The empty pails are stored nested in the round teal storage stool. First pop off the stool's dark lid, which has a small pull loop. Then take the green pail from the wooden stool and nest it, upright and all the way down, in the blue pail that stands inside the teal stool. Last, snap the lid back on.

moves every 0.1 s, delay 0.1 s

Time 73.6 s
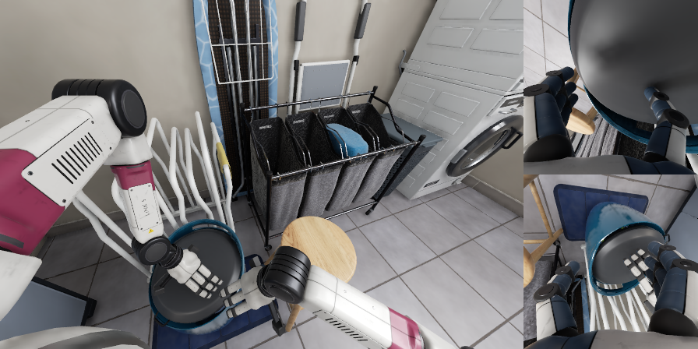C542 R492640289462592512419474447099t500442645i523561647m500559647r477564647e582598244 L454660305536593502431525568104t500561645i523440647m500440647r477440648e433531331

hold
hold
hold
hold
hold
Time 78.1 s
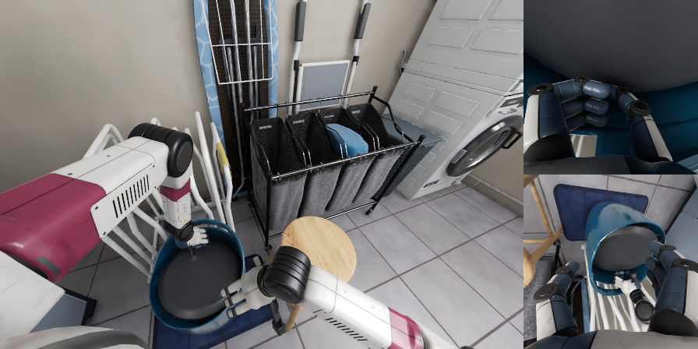C542 R492640290462592512419474447099t500442645i523561647m500559647r477564647e582598244 L427686344491598520409500458000t500496642i523489608m500489608r477489609e450552330

L501519500
L502522499
L503523498t500507505
L502521498t500509506
L500514499t500510507
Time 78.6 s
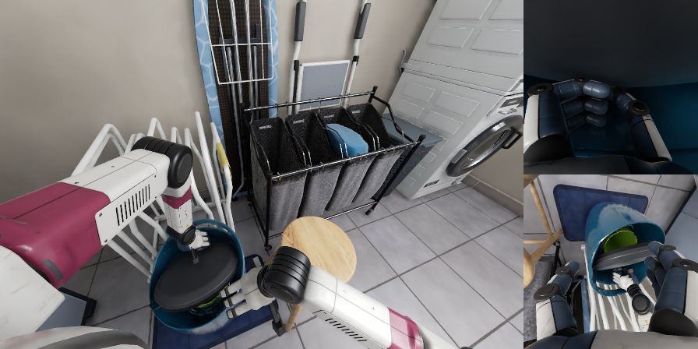C543 R492640289462592512419473447099t500442645i523561647m500559647r477564647e582598243 L427695344491598520409500458000t500496642i523489608m500489608r477489609e448560327

L500507498t500509506
Lt500509505
Lt500508504
Li500499501
R500501500499502501500t500500499i500496500m500496500r500496500
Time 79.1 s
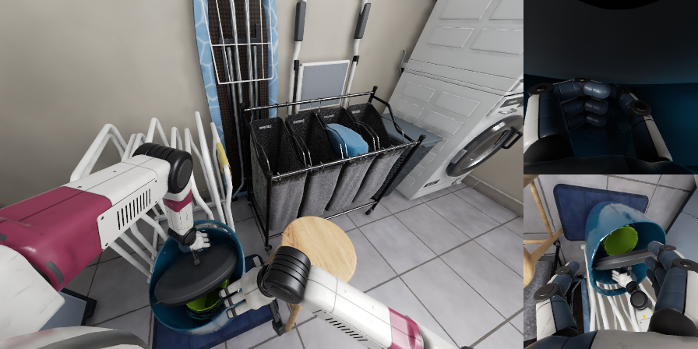C542 R492640289462592512419473447099t500442645i523561647m500559647r477564647e582598244 L427696345492598520409501458000t500502647i523490608m500489608r477489609e448561327

R496504502496508505500t500508499i500488500m500488500r500488500
R491508504492515510500i500488500m500488500r500488500
R488510505490518512500t500508500i500488500m500488500r500488500e491516485
R488510505490519512500t500505500i500495500m500495500r500488500e490517483 Lt500502500
R489510505490519512500t500504500i500495500m500496500r500495500e490516482 Lt500501500
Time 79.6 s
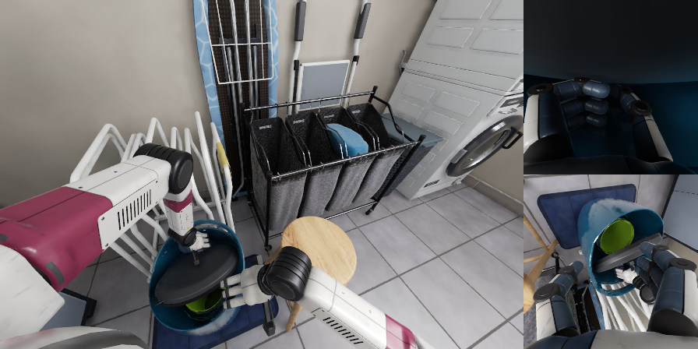C543 R487643291451586511415455473078t500450645i523547647m500545647r477549647e579604238 L427696344491598520409500458000t500505648i523489608m500489608r477489609e448562327

R489510505490519513500t500505500i500496500r500495500e490515482 Lt500500499i500499500
R489511504490519513500t500499500i500497500m500497500e490515481 Lt500498499
R488510504490519512500t500511500i500491500m500491500r500491500e489514481 Lt500497499i500500499
R488510504490518512500t500503500i500499500m500499500r500498500e487513481 Lt500497499i500501500
R488510504490518513500t500510500i500495500m500496500r500495500e486513480 Lt500497499
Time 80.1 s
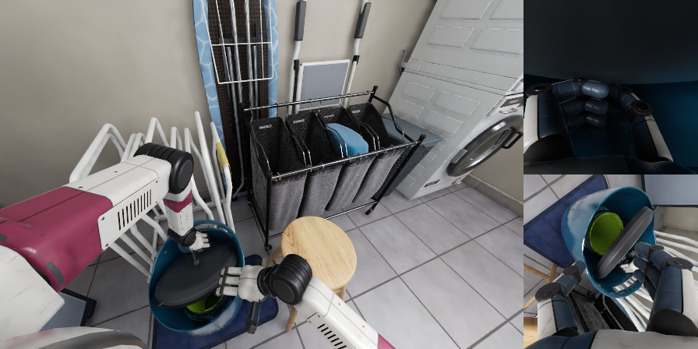C542 R481648293437576514425435512065t500456645i523540647m500539647r477541647e573611229 L427696344491598520409500458000t500503646i523488608m500489608r477489609e448561327

R488511504490519513500t500499500i500503500m500504500r500502500e486513479 Lt500497499
R488511504490519512500m500503500e484512479 Lt500497499
R488510504490519512500e483511479 Lt500498499
R488510504491518512500e482510480
R488511504492516510500e482509483 Lt500499499
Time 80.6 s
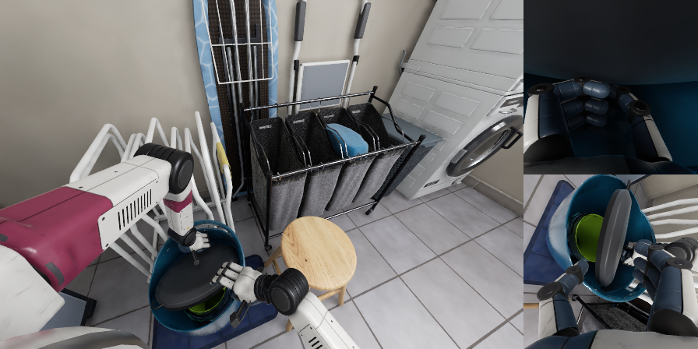C542 R474654296427564524451426547069t500456645i523543647m500543647r477543647e565617218 L427696344491598520409500458000t500499645i523489608m500489608r477489609e448562327

R487511505493513508500e481507487
R486511505495510506500
R486511506497507504500 Lt500501500
R486511506 Lt500501501
R485511507 Lt500502501
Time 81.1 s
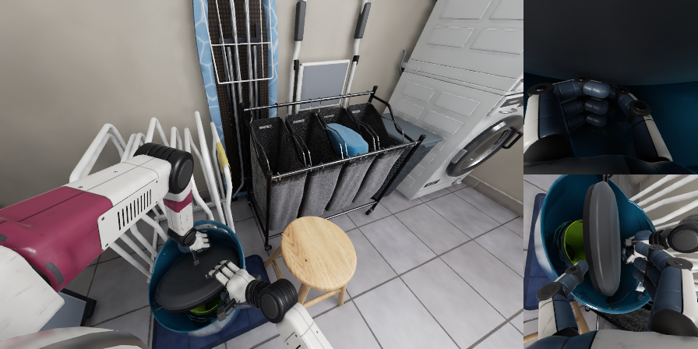C542 R467659299425559531467427560069t500456645i523543647m500543647r477543647e556619216 L427696344491598520409500458000t500498644i523489608m500489608r477489609e448561327

R484510507
R484511507e483498507 Lt500503502
R482512508
R482513510501501501500t500505501
R485509510
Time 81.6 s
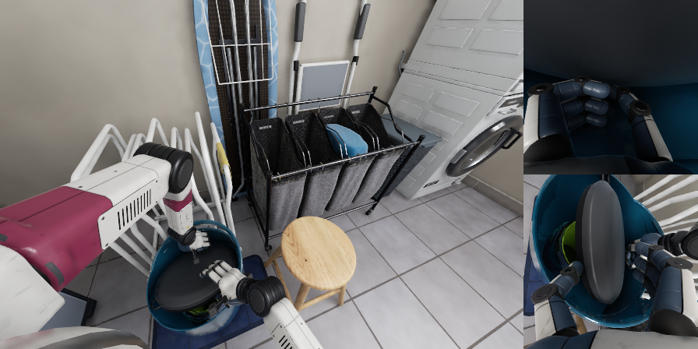C542 R461664301426561528465430562079t500446643i523543647m500543647r477543647e549618221 L426695346491597521409501458000t500500645i523489608m500489608r477489609e448561328

Rt500513502
R492504509t500517503
Rt500519503
Rt500522503
Rt500523502
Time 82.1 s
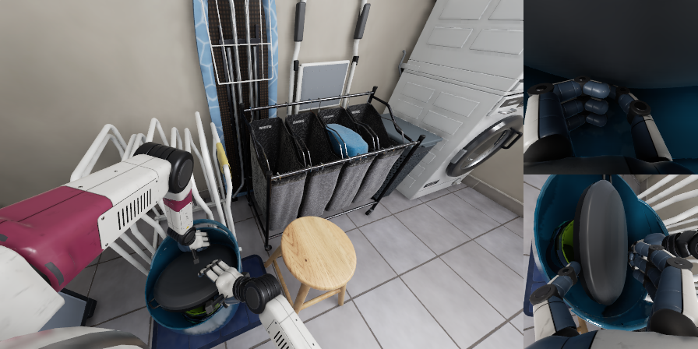C542 R460665301427563527465431563079t500446644i523543647m500543647r477543647e548618222 L426695346491597521409501458000t500499645i523489608m500489608r477489609e448561328

Rt500524502 Lt500503502
Rt500524501
Rt500522501
Rt500520500
Rt500516500
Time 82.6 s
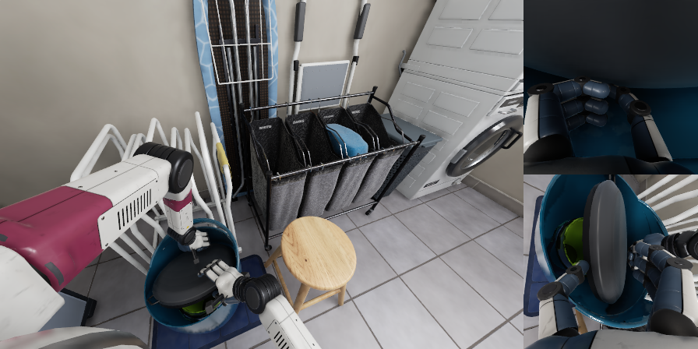C542 R460665301427562528465431563064t500461645i523543647m500543647r477543647e548618221 L426695346491597521409501458000t500500645i523489608m500489608r477489609e448561328

Rt500512500
Rt500507501
Rt500502502
Rt500498502
Rt500494503
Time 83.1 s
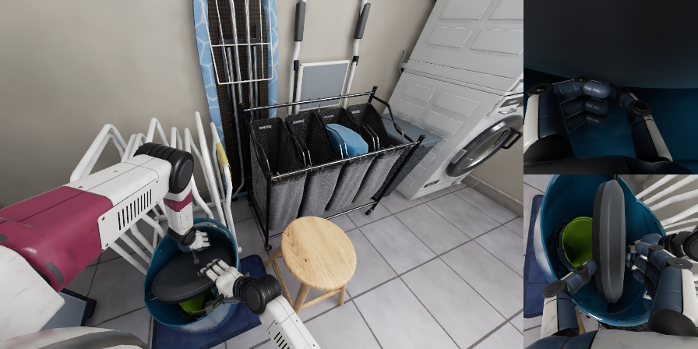C542 R459665302426561529466429562055t500470644i523543647m500543647r477543647e548618221 L427695346491597521409500458000t500501646i523489608m500489608r477489609e448561328

Rt500491503 Lt500501500
Rt500489503
Rt500488502
Rt500488502 Lt500501500
Rt500488502 Lt500501501
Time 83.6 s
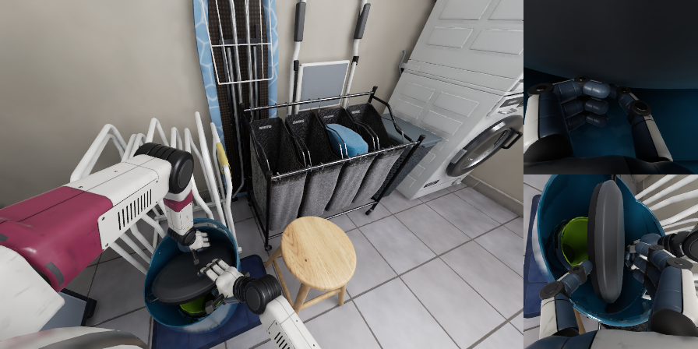C542 R459664302426561529466429562064t500461644i523543647m500543647r477543647e548618221 L427695345491597521409500458000t500500645i523489608m500489608r477489609e448561328

Rt500489502 Lt500501501
Rt500491502
hold
Rt500502501 Lt500503503
Rt500507502 Lt500504503
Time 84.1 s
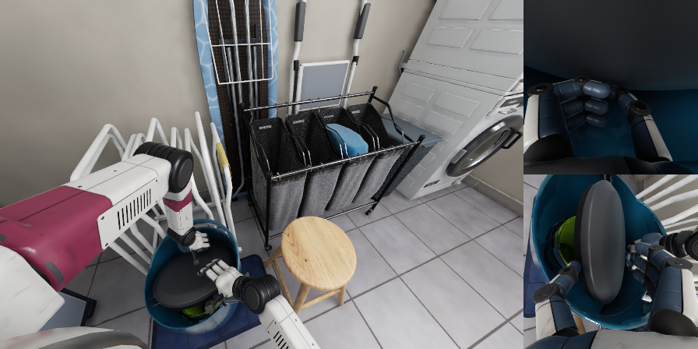C542 R459665302426561529465430562082t500443645i523543647m500543647r477543647e548618222 L427695345491598520409500458000t500498643i523489608m500489608r477489609e448561328

Rt500511502
R496502504t500514502 Lt500505503
R499501503t500516501 Lt500506503
R502499502t500518501 Lt500506504
R503497501t500517500
R504496500t500514500 Lt500505503
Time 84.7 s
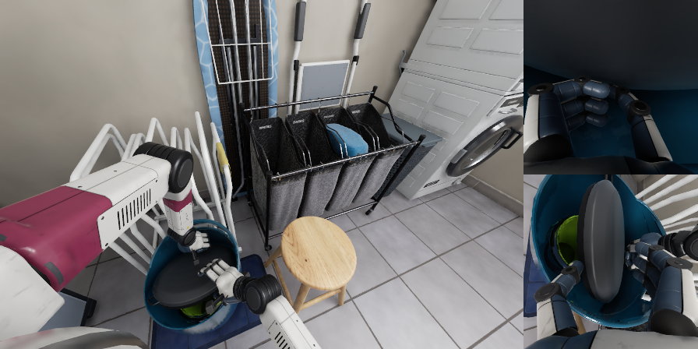C542 R460664302426561529466429562072t500453646i523543647m500543647r477543647e549618220 L427696344491598520409500458000t500500645i523489608m500489608r477489609e448561327

R505496499
R506496497
R506495496t500499500
R506496497t500493500e503501493
Lt500502500
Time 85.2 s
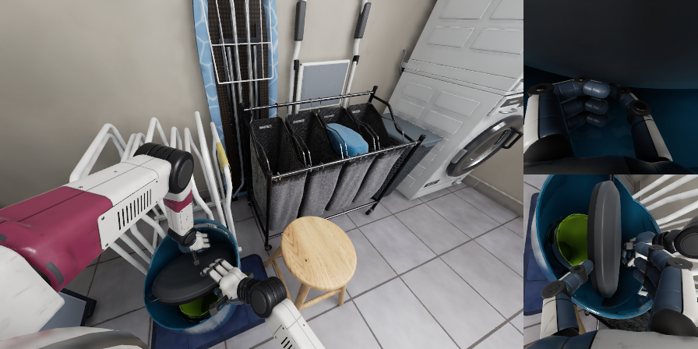C543 R463661301426559531467427560062t500463645i523543647m500543647r477543647e552619218 L427696344491598520409500458000t500502647i523489608m500489608r477489609e448561327

R501500499t500493499
Lt500501500
Lt500500499
Rt500499500
R499503498 Lt500499499
